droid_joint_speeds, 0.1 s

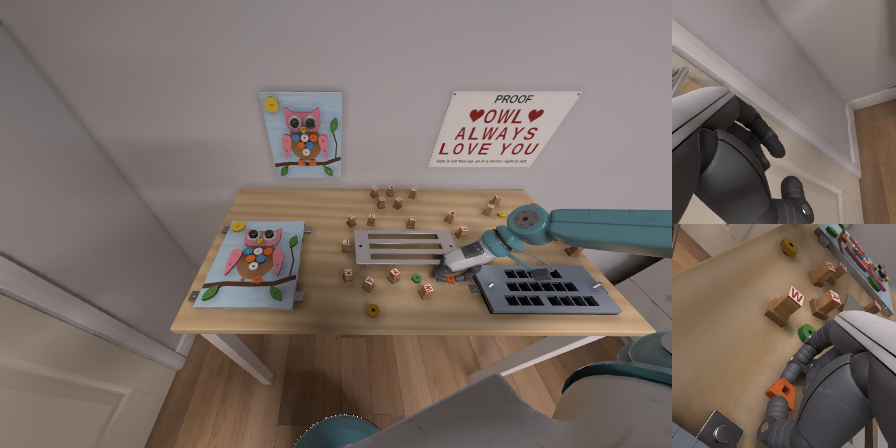R joints 45 92 -72 105 129 -41 -87, 344 -408 -4, 1 0 -100, 35 94 0, 6, tips 18 31 106, 18 61 108, 6 44 64. L joints 90 120 -85 136 72 -52 33, 333 470 166, 0 0 -100, -98 -17 0, 12, tips 17 -28 107, 17 -66 108, 7 -44 74. Torso joints 264. Base. Head -20 46. Camera 161 -28 520, 65 -24 -72, -34 -94 0

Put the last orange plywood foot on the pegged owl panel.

[0.04, 0.08, 0.05, 0.08, -0.01, -0.06, 0.08, 1.00, 0.000, 0.000, 0.000, 0.000, 0.000, 0.000, 0.000, 0.000, 0.000, 0.00, 0.00, 0.00, 0.00, 0.00, 0.00, 0.00, 0.88, 0.000, 0.000, 0.000, 0.000, 0.000, 0.000, 0.000, 0.000, 0.000, 0.000, 0.000, 0.000, 0.00, 0.00, 0.00]
